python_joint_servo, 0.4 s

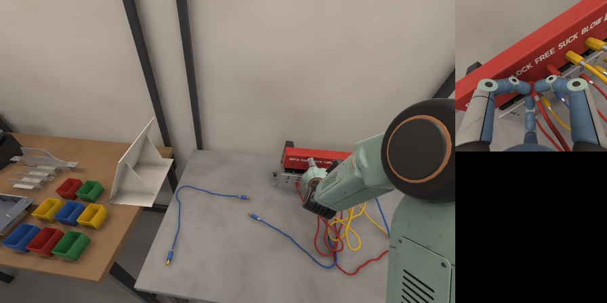R joints -2 28 126 22 -49 135, 600 -49 1034, 89 -25 -38, -46 -49 -74, 11, tips 0 -9 130, 12 7 131, -15 7 132. Torso joints 305. Base. Camera 53 222 1565, 75 11 -66, 14 -99 0
arm.servo_j([-0.037, 0.490, 2.208, 0.387, -0.853, 2.360])
arm.gripper.move(0.011)
arm.move_thumb(0.000, -0.009, 0.130)
arm.move_index(0.012, 0.007, 0.131)
arm.move_middle(-0.015, 0.007, 0.132)
torso.move(0.305)
base.move(0.000, 0.000, 0.000)

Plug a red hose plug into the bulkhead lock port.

arm.servo_j([-0.024, 0.514, 2.196, 0.323, -0.891, 2.401])
arm.gripper.move(0.000)
arm.move_thumb(0.000, -0.007, 0.128)
arm.move_index(-0.006, 0.002, 0.117)
arm.move_middle(0.005, 0.001, 0.117)
